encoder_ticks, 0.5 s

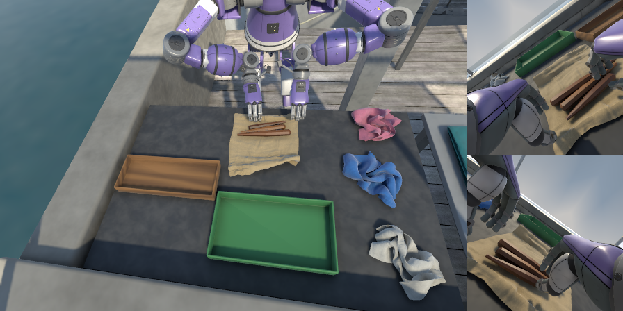R joints 109 38 -121 134 -3 -86 111, 454 -65 851, 38 6 -92, 92 10 39, 18, tips 15 31 124, 21 63 125, 4 63 125, -13 64 121. L joints 113 42 -108 132 32 -81 101, 443 81 863, 3 -2 -100, -100 1 -3, 42, tips 15 -19 124, 21 -75 125, 4 -75 125, -12 -75 122. Torso joints 400. Base. Camera 1129 -38 1647, -52 -12 -85, -7 99 -11
3283,2481,672,3573,2020,1068,3313,18,15,31,124,21,63,125,4,63,125,-13,64,121,3332,2526,821,3554,2416,1130,3197,42,15,-19,124,21,-75,125,4,-75,125,-12,-75,122,400,0,0,2048

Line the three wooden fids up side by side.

3303,2505,680,3578,2065,1115,3295,23,15,27,124,21,66,125,4,66,125,-13,67,121,3327,2516,834,3524,2428,1151,3193,45,15,-17,124,21,-76,125,4,-77,125,-13,-77,122,400,0,0,2048
